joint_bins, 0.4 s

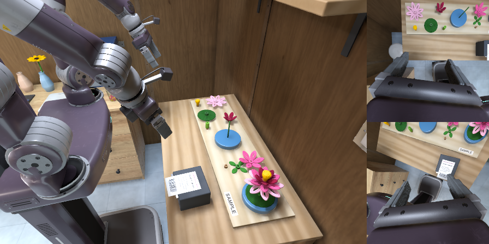R joints -2 -15 5 143 34 34 129, 311 -111 343, 27 32 -91, 47 -87 -17, 94. L joints 38 -3 7 129 34 35 102, 358 331 344, 42 -8 -90, -23 -97 -2, 94. Torso joints 786. Base. Camera 314 -562 699, 13 76 -63, 98 -21 -5

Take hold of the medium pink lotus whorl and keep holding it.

127 138 133 122 136 120 119 255 128 128 128 128 128 128 128 255 128 128 128 128
